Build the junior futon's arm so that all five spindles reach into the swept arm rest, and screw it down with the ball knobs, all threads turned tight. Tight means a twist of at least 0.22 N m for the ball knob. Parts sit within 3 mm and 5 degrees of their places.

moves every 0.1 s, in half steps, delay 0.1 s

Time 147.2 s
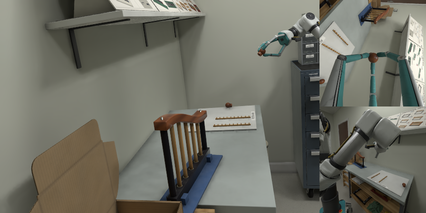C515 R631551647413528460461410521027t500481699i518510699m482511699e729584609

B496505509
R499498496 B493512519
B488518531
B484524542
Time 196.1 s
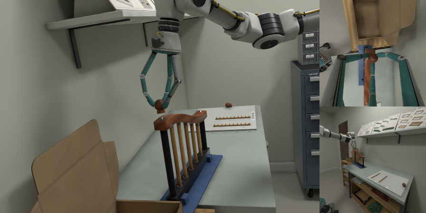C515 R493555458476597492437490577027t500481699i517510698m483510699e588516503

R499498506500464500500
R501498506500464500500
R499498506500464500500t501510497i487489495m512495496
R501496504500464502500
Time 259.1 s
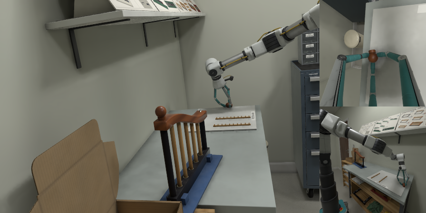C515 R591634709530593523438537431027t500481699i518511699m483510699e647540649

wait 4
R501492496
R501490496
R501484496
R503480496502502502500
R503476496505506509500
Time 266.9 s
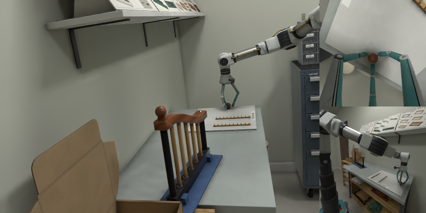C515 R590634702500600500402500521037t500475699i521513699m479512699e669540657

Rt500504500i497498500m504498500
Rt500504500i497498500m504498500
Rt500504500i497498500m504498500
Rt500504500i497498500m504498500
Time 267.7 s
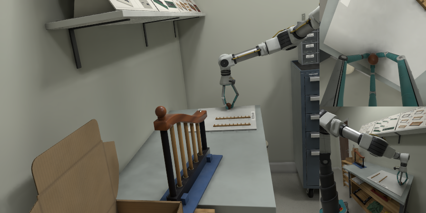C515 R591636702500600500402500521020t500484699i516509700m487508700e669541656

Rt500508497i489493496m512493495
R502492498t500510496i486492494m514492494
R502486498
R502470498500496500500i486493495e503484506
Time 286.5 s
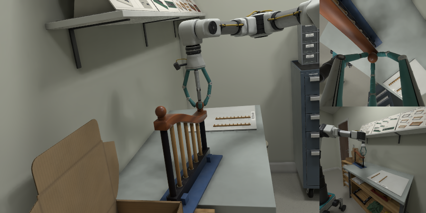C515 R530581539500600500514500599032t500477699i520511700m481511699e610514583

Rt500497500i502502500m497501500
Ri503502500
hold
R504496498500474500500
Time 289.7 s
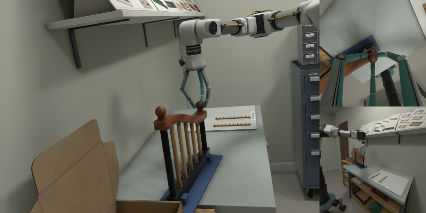C515 R530581539500600500600500504029t500478699i518510700m483511699e610514583

R502496500500662500500m507493497
R502496500500664500500
R502496500500664500500
R504496499500664500500t500509498i489492496m509491497
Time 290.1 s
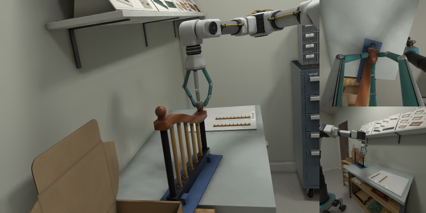C515 R530581539500600500569500428029t500479699i518510700m482511699e610513584

R504496499500664498500i487491495m510490496
R504496499500664498500t500511497i486490495m512489496
R504496499500664498500
R504496499500664500500
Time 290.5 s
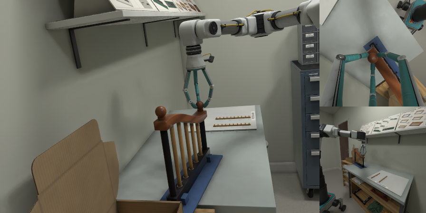C515 R530581539500600500487500401029t500479699i517511700m482511699e610513584

R504496499500664500500e500498500
R504496499500664500500
R504498499500664498500
R504498499500664498500
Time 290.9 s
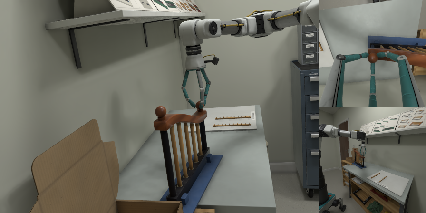C515 R529581539500600500415500447029t500479699i518511700m482511699e610513584

R504496498500664498500
R504496498500664500500
R506496497500664500500e502494502
R506496497500664500500m510489496
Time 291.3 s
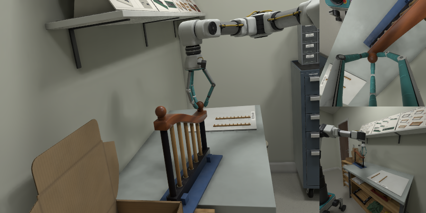C515 R529581539500600500406500533029t500479699i518510700m483510699e610514583

R504496498500664500500
R504496498500664500500t500505499i493495498m505494498
R504496498500664500500t500501500i499500500m500501500
R504496498500636500500t500499500i501501500m499501500
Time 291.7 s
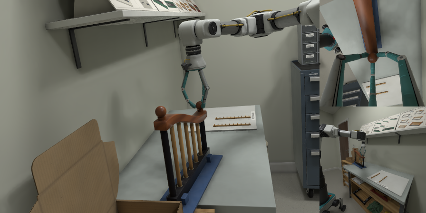C515 R530581539500600500466500594029t500478699i518510700m482510699e610513583

R504498498500590500500t500499500i501501500m499501500
Rt500498500i501501500m498500500
Rt500497500i502501500m498501500
Rm498501500
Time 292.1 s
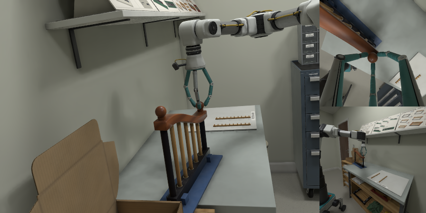C515 R530581539500600500525500597033t500476699i520512700m481512699e610514583

Rt500499500i502501500m497501500
R502496498500492500500i502501499
R502496498500450500500
R501496496500402500500
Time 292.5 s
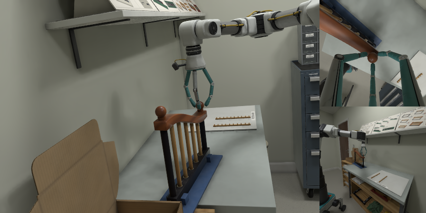C515 R530582539500600500526500597039t500474699i522513700m478513699e610514583

R501498496500364502500
R502498498500346502500
R502496498500340502500
R502496500500338500500e502496502
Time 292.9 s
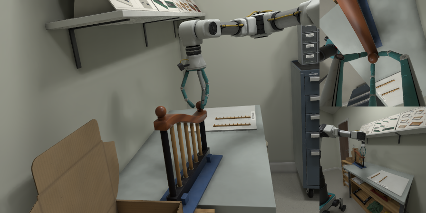C515 R530582539500600500467500594040t500474699i523513699m477513699e610514583

R502496498500336500500
R502496498500336500500
R504498498500336500500
R504496498500336500500
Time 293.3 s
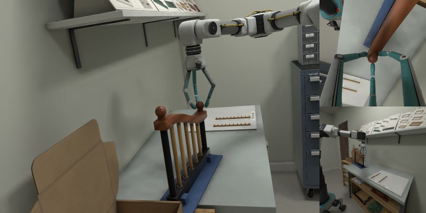C515 R530581539500600500406500534040t500474699i523513699m477513699e610514583

R504498498500336500500
R502498498500336502500
R502498498500336502500
R502498500500336502500e502494502
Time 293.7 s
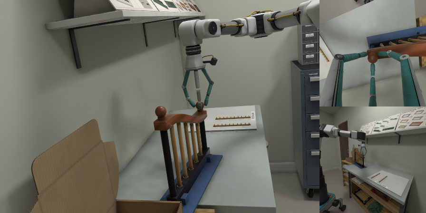C515 R530581539500600500414500448040t500474699i523513699m477513699e610514583

R504496498500336500500
R504496498500336500500
R502496498500338500500
R504498498500338502500
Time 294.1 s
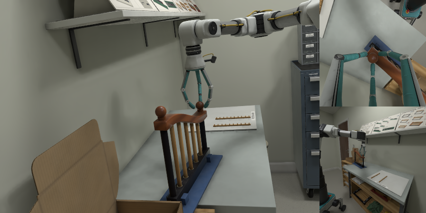C515 R530581539500600500486500401040t500474699i523513699m477513699e610513583

R504498498500336502500
R504496498500336502500t500503500i498499500m502499500
R502496498500336502500t500505500i496498500m504498500
R502496498500336502500t500505500m504497500
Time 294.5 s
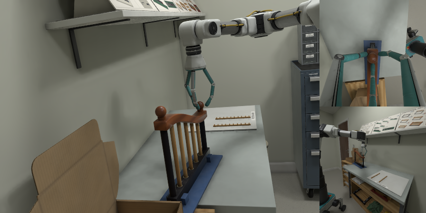C515 R530582539500600500568499426039t500475699i523513699m478513699e610513583

R502498498500336500500t500501500i496498500m504497500e502496502
R504498498500352500500t500499500i496498500m504498500
R504496498500436500500t500503499i498498499m503499499
R502496500500532500500t500508498i493495497m508496497
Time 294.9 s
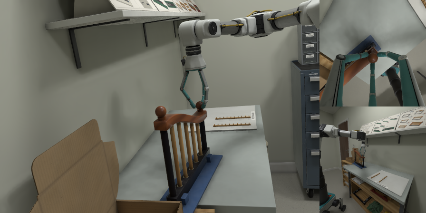C515 R530582539500600500600500505032t500477700i519512700m481510700e610513583

R502496500500610500500t500511497i489492496m512494496
R502496500502646500500
R504496499502658500500i489494496m511492496
R504496499502662500500
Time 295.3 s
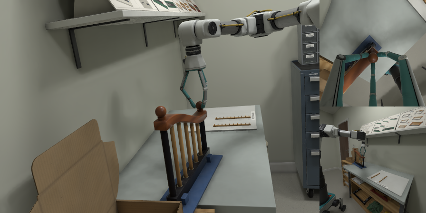C515 R530582539500600499597499474029t500479699i518511699m483511699e610513583

R504496499500664500500t500510497i488494496
R504496499500664500500t500511497i487493496m513491495e502494502
R504496498500664500500
R504496498500664500500
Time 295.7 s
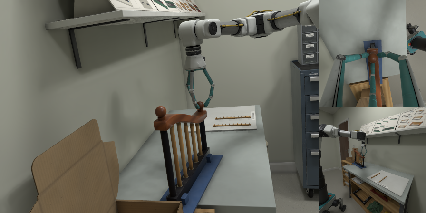C515 R529582539500600500541500409029t500479699i518512699m482510699e610514583

R504496498500664500500
R504496498500664500500
R504496498500664500500
R504496498500664498500
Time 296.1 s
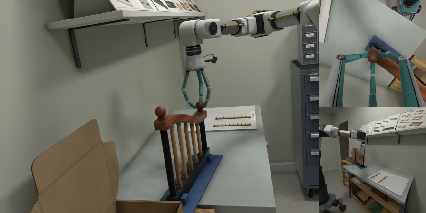C515 R529582539500600500455500410029t500479699i518512699m482510699e610513584

R504496498500664500500
R504496498500664500500
R504496498500664500500
R504496498500664500500e502496502
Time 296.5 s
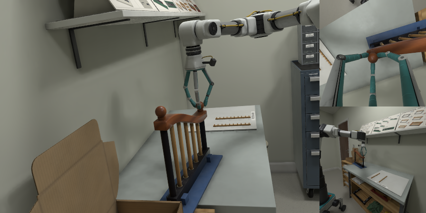C515 R530582539500600500402500478029t500479699i518512699m483510699e610514583

R502496498500664500500
R502496498500664500500
R502496498500664500500i486494496m512490495
R502496498500664500500t500508498i490495497m509492497
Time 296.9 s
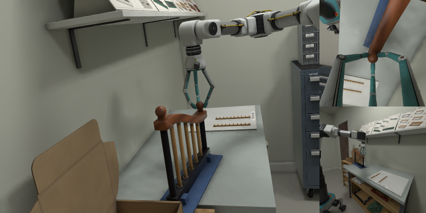C515 R530582539500600500421500562029t500479699i518512699m483510699e610514583

R502496498500664500500t500503499i497498499m503498499
R502496498500656500500t500499500i501500500m500501500
R502496498500614500500t500499500i501501500m499501500
R504498498500566500500t500498500i502501500m499500500
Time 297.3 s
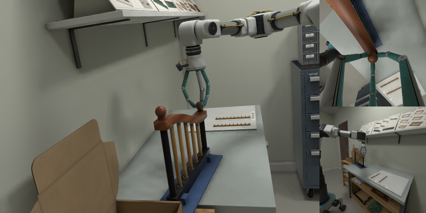C515 R530582539500600500498500600031t500478699i519512699m482512700e610514583

Rt500498500i502501500m498500500
Rt500498500i502501500m498501500
Rm498501500
R502496498t500499500i501500500m498501500
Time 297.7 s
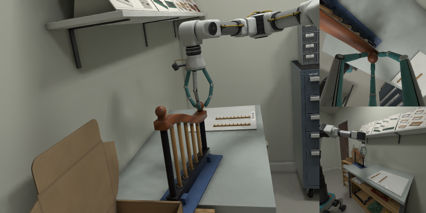C515 R530582539500600500526500597036t500476699i521513699m479512700e610514583

R502496498500474500500t500499500i501500500
R502496498500426502500t500499500
R502496498500380502500e502494502
R502498500500352502500i501500500
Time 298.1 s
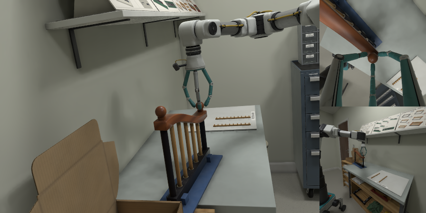C515 R530582539500600500507500600039t500474699i522513699m478513700e610514583

R502496500500342500500
R502498500500338500500
R502498498500338500500
R502498498500336502500
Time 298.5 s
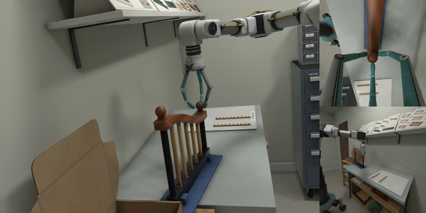C515 R529582539500600500430500571040t500474699i523513699m478513700e610514583

R504498498500336502500
R504496498500336500500
R504496498500336500500
R502498498500336500500e498492500
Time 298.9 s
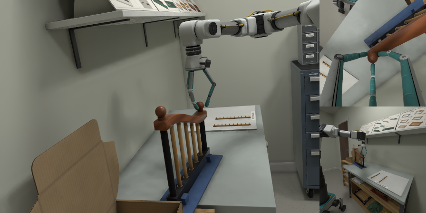C515 R530582539500600500400500490040t500474699i523513699m478513700e610514583

R502498498500336502500
R502496500500336502500
R504496498500336502500
R504498498502336500500
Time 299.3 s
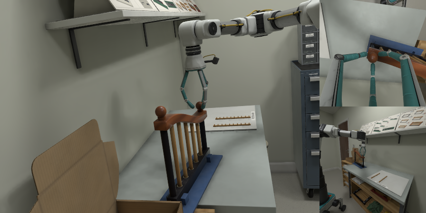C515 R529582539500600499445499417040t500474699i523513699m478513700e610513583

R504498498502338500500
R504498498502338500500
R502496498500338500500
R502496498500336500500
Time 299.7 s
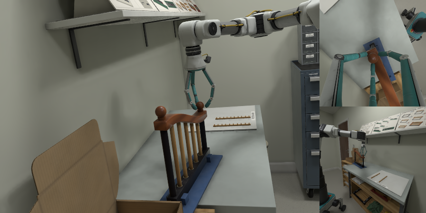C515 R530582539500600500529500404040t500474699i523513699m478513700e610513583

R502496498500336502500t500505500i496498500m505497500
R502496498500336502500
R504496499500336502500t500505500i496498500m504497500
R504498499500336500500t500505500i501500500m501500500
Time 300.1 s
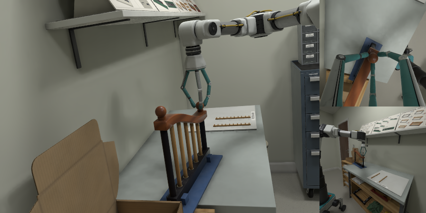C515 R529582539500600500593500463032t500478699i520512699m481511700e610514583

R504498499500390500500t500503499i496497499m507497498
R504498498500484500500t500507498i491494497m513494496
R504498498500574500500t500510496i486492495m517492494e502494502
R504496498500632500500i488493496
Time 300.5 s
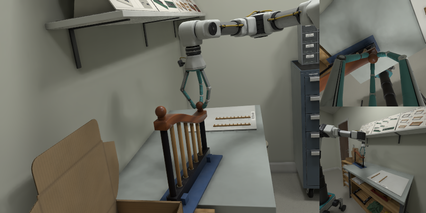C515 R529582539500600500599500511029t500480699i519510699m482511700e610514583

R502496500500654500500t500508497i489497497m512493495
R504496499500662500500t500506499i491498498m510493497
R504496499500662500500
R504496498500664500500
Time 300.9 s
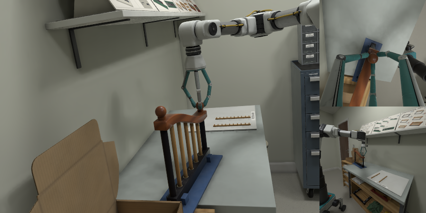C515 R529582539500600500576500436029t500480699i519510699m482511700e610513583

R502496498500664500500i491498498
R502496498500664500500
R502496498500664500500t500507498i489497497m512492496
R502496498500664500500t500506498i490498497m510493496
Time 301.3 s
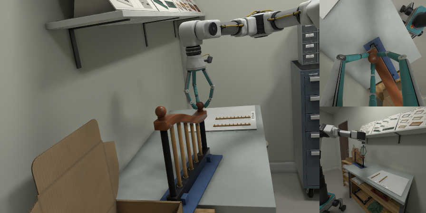C515 R529582539500600500498500400029t500480699i519510699m482511700e610514583

R502496498500664500500e502496502
R502496498500664500500
R502496498500664500500i489499497m509493497
R502496498500664500500t500508498i488498497m510492496
